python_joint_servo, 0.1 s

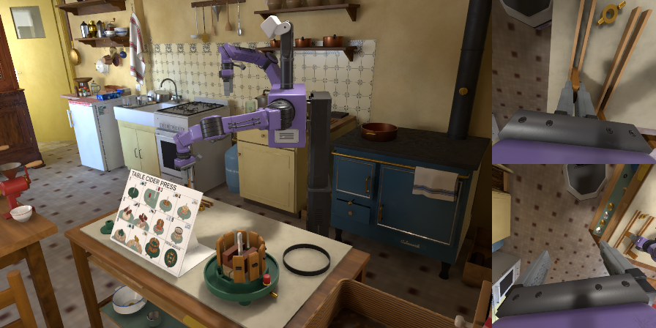R joints 152 54 64 115 -5 -124 100, 371 -206 486, 0 0 -100, 0 100 0, 94. L joints 89 33 69 86 -66 -81 46, 538 148 110, 0 0 -100, 50 86 0, 11. Torso joints 808. Base. Camera -3 1705 794, 14 -93 -35, -99 -14 -4
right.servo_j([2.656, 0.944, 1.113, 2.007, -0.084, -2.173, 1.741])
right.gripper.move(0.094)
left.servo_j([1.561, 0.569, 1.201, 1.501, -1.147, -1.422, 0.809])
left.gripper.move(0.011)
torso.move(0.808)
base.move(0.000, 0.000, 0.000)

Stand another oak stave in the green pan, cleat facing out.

left.servo_j([1.578, 0.576, 1.204, 1.514, -1.133, -1.437, 0.816])
left.gripper.move(0.000)
